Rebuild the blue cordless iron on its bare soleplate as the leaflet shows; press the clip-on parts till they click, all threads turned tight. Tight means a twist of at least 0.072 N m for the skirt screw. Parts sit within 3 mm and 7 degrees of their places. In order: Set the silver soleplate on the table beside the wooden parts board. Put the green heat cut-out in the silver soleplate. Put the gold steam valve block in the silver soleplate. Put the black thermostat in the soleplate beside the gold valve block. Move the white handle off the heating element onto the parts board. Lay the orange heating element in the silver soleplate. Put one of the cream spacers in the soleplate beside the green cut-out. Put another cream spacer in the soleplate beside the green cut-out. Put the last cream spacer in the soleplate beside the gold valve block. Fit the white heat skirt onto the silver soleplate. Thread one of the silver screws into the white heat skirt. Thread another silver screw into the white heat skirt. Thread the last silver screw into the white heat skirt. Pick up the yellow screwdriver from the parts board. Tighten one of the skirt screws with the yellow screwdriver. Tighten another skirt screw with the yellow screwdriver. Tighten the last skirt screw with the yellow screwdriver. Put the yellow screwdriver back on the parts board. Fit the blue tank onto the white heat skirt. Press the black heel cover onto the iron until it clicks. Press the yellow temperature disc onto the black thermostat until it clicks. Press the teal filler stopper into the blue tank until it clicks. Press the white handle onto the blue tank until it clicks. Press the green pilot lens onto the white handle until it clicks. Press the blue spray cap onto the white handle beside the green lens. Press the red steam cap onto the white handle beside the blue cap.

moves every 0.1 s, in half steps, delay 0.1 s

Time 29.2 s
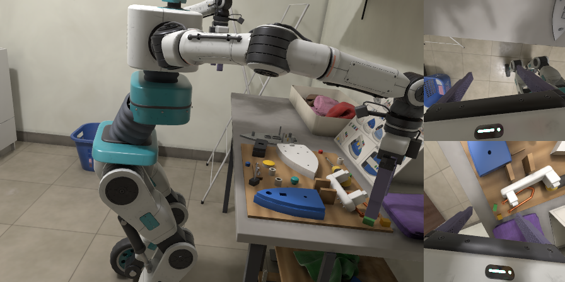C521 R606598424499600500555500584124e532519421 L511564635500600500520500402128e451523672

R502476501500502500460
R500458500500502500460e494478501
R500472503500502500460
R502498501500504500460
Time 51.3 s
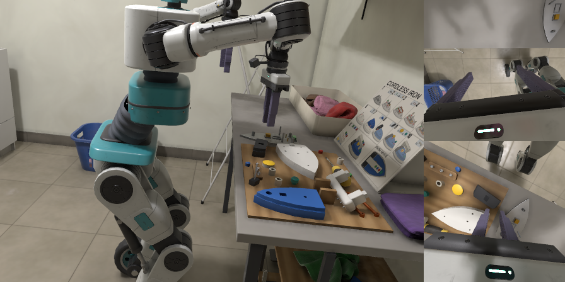C521 R557590528501600501474500597030e546506458 L520564630500600500511500401128e464523672

R478502397497472503500e461500405
R476502399499472502500
R475502397499472502500
R475500397497472500500
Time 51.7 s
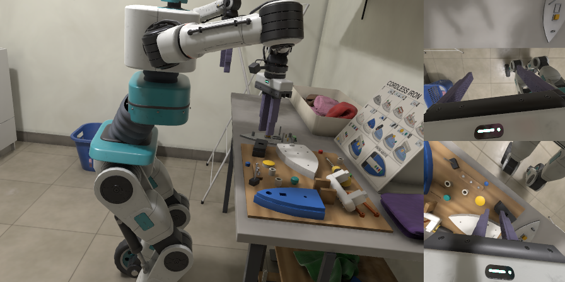C521 R552590506501600501454499589030e537507436 L520564630500600500511500401128e464523672

R476500399497474500500
R478502397499474502500
R478502397499472502500e410528420
R476500399497472500500
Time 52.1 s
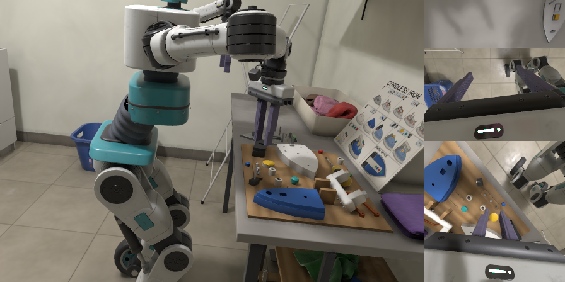C521 R547590486501600501439500579030e521513415 L520564630500600500511500401128e464523672

R477500404497474500500
R482504421497480503500
R487506443499486502500
R494504469497492500500
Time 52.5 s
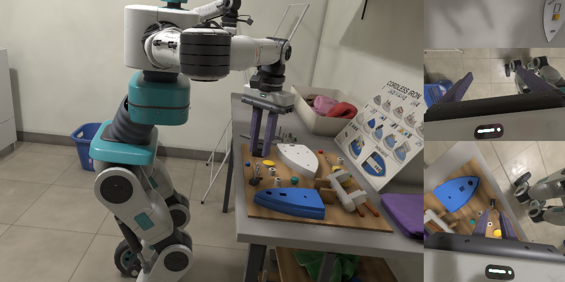C521 R542591465500600501424499565030e501521402 L520564630500600500511500401128e463523672

hold
hold
hold
R500532500500498500500
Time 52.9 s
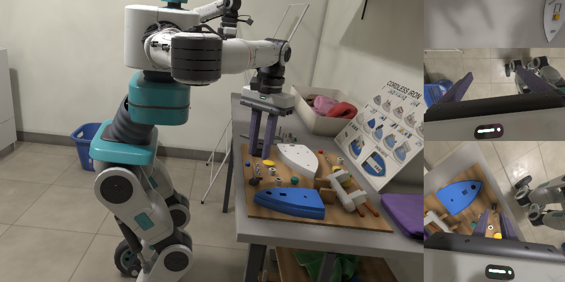C521 R541591462500600500422500563030e497523401 L520564630500600500511500401128e464523672

R500562500500494500500
R500574500
R500570500
R500554500
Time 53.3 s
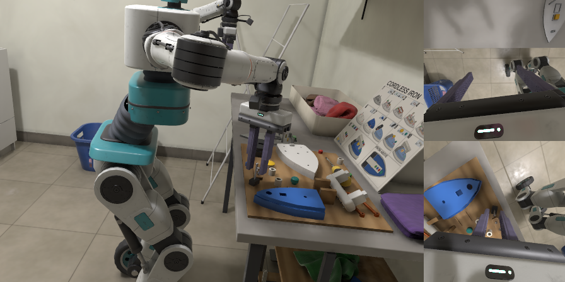C521 R541604462500600500421500561030e499524401 L520564630500600500511500401128e464523672

R500534500
R500516500
hold
hold
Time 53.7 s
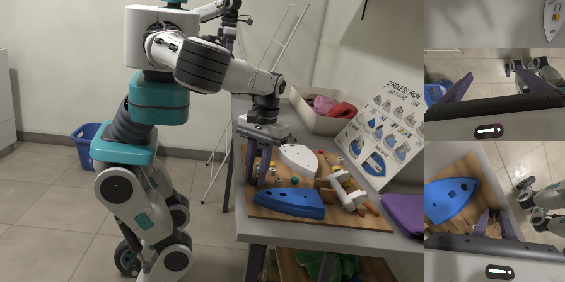C521 R541610462500600500421500561030e500526402 L520564630500600500511500401128e464523672

R500500500500500500470
hold
hold
hold
hold
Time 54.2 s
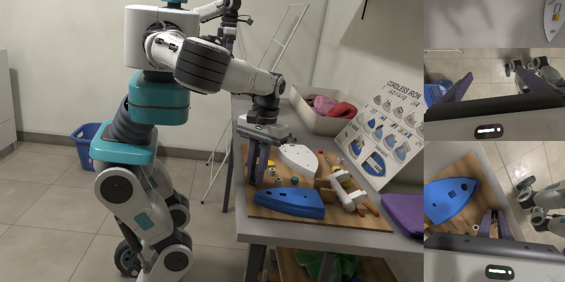C521 R541610462500600500421500561017e500526402 L520564630500600500511500401128e464523672

hold
R500470500
R503440505500502500500
R509428528500508500500e521472509
R515432551499514502500e556456527
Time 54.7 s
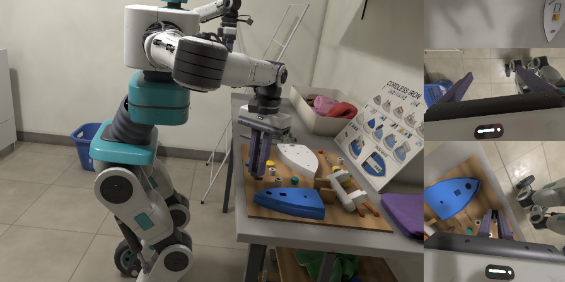C521 R542602463501600500422500562017e499525401 L520564630500600500511500401128e464523672

R525456574499520502500e581452542
R531484592502526501500e596454562
R532498600503528500500e596466572
R532500600501528498500e588472579
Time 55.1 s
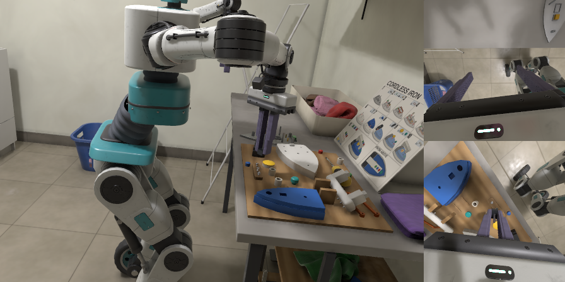C521 R548594481500600499433500574017e516515411 L520564630500600500511500401128e464523672

R532500600501528498500
R532500600501528498500
R532502600503526500500
R533500599503526500500
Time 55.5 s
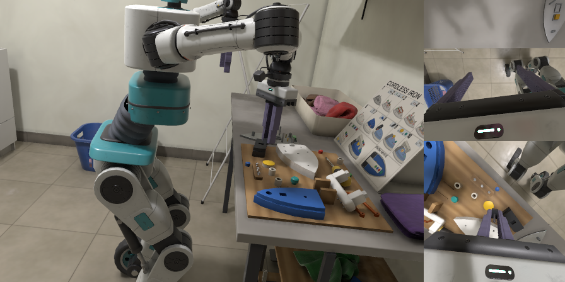C521 R554594500500600499448501586017e534510430 L520564630500600500511500401128e464523672

R533500599501528498500
R533500599501528498500e537494597
R535500600501528498500e530496596
R535500600501528498500e523502596
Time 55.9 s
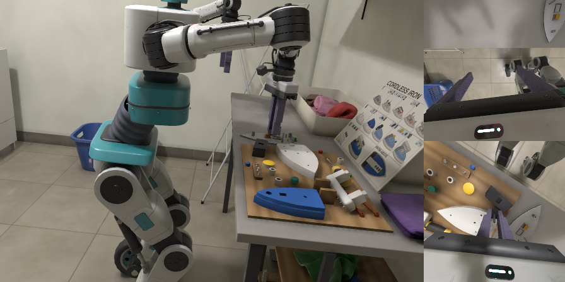C521 R561594522499600499467501595017e545509451 L520564630500600500511500401128e464523672

R533500599501528498500
R532500598501526498500
R533500596503526497500
R531504592503526497500
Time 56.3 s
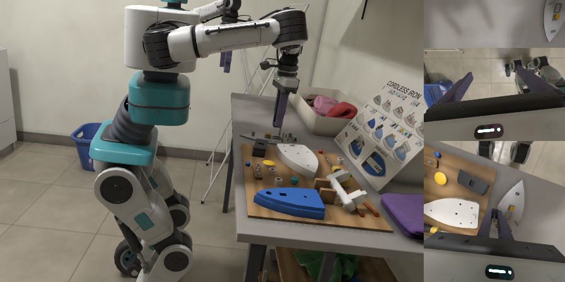C521 R569594546499600499490501600017e549510474 L520564630500600500511500401128e464523672

R526518567501518498500
R515530538501510498500
R509524515
R503508503501502498500
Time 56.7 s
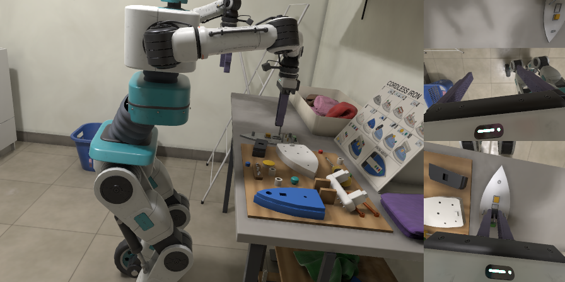C521 R573598559499600500502500600017e549515490 L520564630500600500511500401128e464523672

R501500498
hold
hold
hold
R500526500
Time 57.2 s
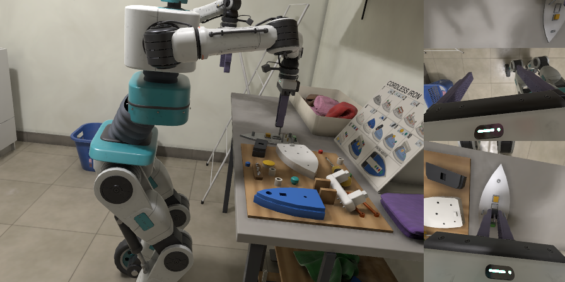C521 R573599559500600500503500600017e549516490 L520564630500600500511500401128e464523672

R500550500
R500550500
R503536500
R500526500
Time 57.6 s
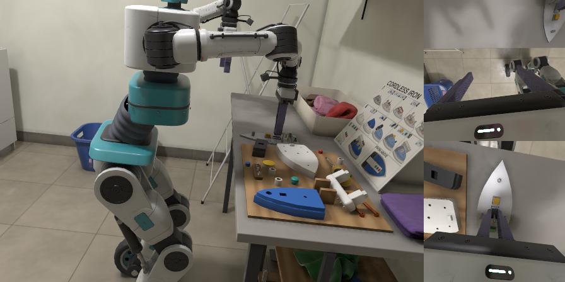C521 R573607559500600500503500600017e549520491 L520564630500600500511500401128e464523672

R500520500
R500510500
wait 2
R500502500500500500511
hold
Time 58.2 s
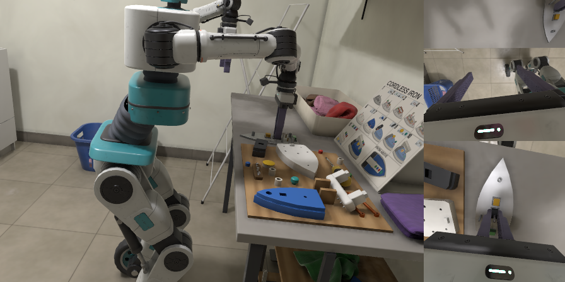C521 R573610559500600500503500600017e549522491 L520564630500600500511500401128e464523672

hold
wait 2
R500500500
hold
hold
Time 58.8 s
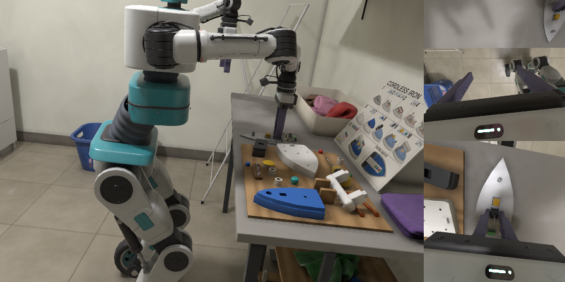C521 R573611559500600500503500600028e549522491 L520564630500600500511500401128e464523672

R500474500
R500446497
R500426490
R499416482
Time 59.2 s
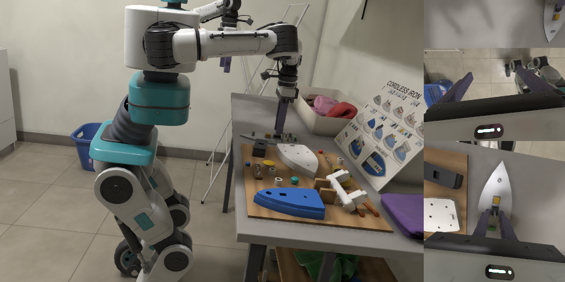C521 R573605559500600500503500600028e549519490 L520564630500600500511500401128e464523672

R499414466
R496418453
R497426446
R499432448
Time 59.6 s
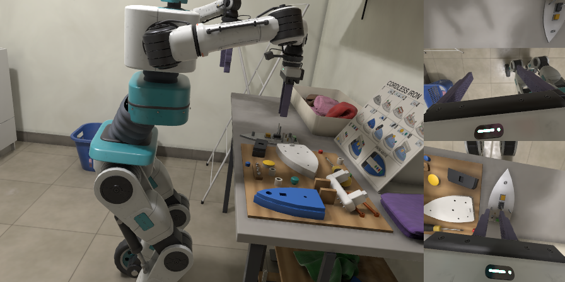C521 R573585551500600500503500600028e548509482 L520564630500600500511500401128e464523672

R500444456
R498458468
R498478483
hold
